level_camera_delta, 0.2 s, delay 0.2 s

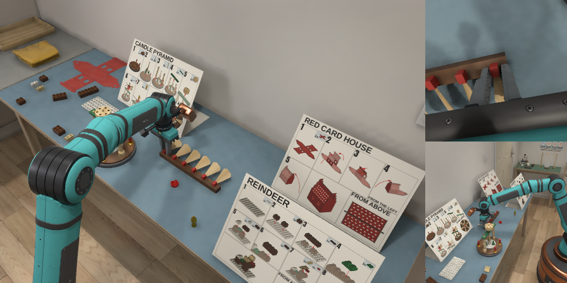R -172 1046 1084, 0 100 0, -76 0 65, 18. Base. Camera 1081, 1 68 74, 100 -1 0

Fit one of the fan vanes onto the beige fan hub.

R500493500501500500482 B500500500
